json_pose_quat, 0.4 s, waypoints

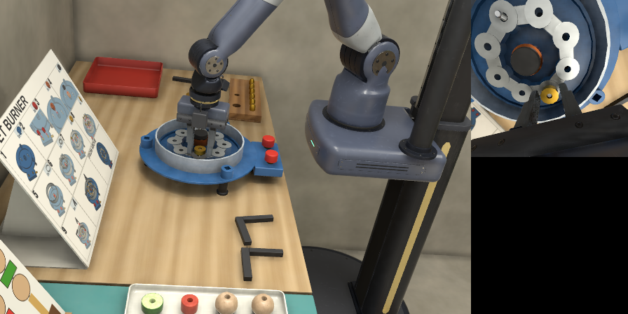R 457 152 90, 0 -1 -100, -98 21 0, 35. Base. Camera 486 1201 701, -9 -86 -51, -99 4 11
{"arm": {"position": [0.457, 0.152, 0.090], "rotation": [0.001, 0.629, -0.777, 0.002], "gripper": 0.035}, "base": [0.000, 0.000, 0.000]}

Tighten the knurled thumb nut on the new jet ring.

{"arm": {"position": [0.456, 0.152, 0.090], "rotation": [0.000, 0.892, -0.452, -0.001]}}
